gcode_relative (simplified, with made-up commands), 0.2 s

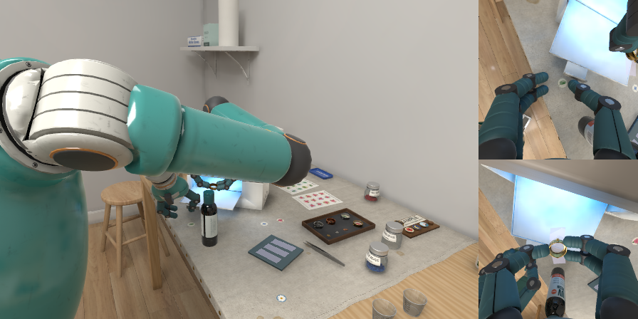R 515 -163 855, 8 10 -99, 44 -90 -5, 18, tips 0 -20 129, 12 15 131, -12 15 131. L 433 -105 815, 55 7 -83, 40 -90 19, 30, tips 0 24 146, 12 -23 147, -12 -23 147. Base. Camera -203 -515 1226, 88 34 -33, 36 -93 1

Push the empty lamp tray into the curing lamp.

T1 G91 G1 X-4.2 Y-11.2 Z8.2 A3.0 B-3.3 C6.3 S3.0
T2 G91 G1 X11.1 Y1.6 Z-0.6 A0.0 B0.0 C0.0 S29.5
